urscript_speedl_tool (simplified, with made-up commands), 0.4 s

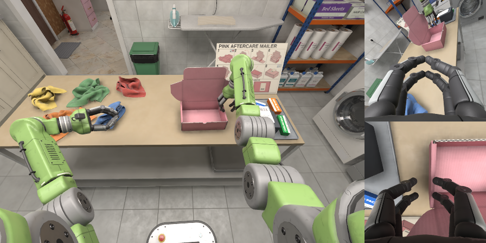R 244 606 578, -1 100 0, -100 -1 -5, 31, tips 18 -24 146, 18 23 145, -18 23 146, -18 -23 146. L -279 488 413, 79 34 51, 29 54 -79, 0, tips 18 6 146, 18 -7 146, -18 -6 145, -18 7 145. Base. Head -3 52. Camera 1510, 0 78 62, 100 0 0

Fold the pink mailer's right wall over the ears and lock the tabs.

right: speedl(in_tool([0.005, -0.072, -0.101, -0.01, -0.09, 0.02]), a=5)
right: rq_move(136)
right: set_thumb([0.000, -0.027, 0.001])
right: set_index([0.000, 0.042, 0.001])
right: set_middle([0.000, 0.031, -0.001])
right: set_ring([0.000, -0.029, 0.001])
left: speedl(in_tool([-0.001, -0.001, 0.003, 0.00, 0.00, 0.00]), a=5)
left: rq_move(255)
left: set_thumb([0.000, 0.000, 0.000])
left: set_index([0.000, 0.000, 0.000])
left: set_middle([0.000, 0.000, 0.000])
left: set_ring([0.000, 0.000, 0.000])
set_base([0.000, 0.000, 0.000])
set_head([0.00, 0.00])
